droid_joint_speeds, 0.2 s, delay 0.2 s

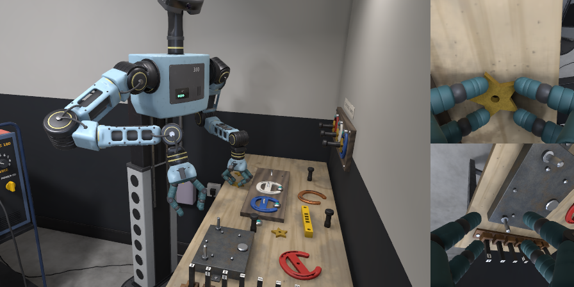R joints -8 64 -18 134 35 -78 -2, 391 -289 146, 38 -6 -92, 60 77 20, 44, tips 19 -30 131, 19 30 131, -19 30 131, -19 -30 131. L joints -32 16 -17 124 4 -89 36, 237 189 -1, 1 0 -100, -97 -24 0, 22, tips 19 18 110, 19 -20 109, -19 -20 110, -19 19 109. Torso joints 824. Base. Camera 947 -898 609, -58 75 -30, 79 62 3

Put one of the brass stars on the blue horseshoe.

[0.00, 0.00, 0.00, 0.00, 0.00, 0.00, 0.00, 0.61, 0.000, 0.000, 0.000, 0.000, 0.000, 0.000, 0.000, 0.000, 0.000, 0.000, 0.000, 0.000, -0.01, 0.01, 0.01, 0.15, 0.00, -0.13, 0.01, 0.94, 0.000, 0.000, 0.000, 0.000, 0.000, 0.000, 0.000, 0.000, 0.000, 0.000, 0.000, 0.000, 0.000, 0.000, 0.000, 0.00]
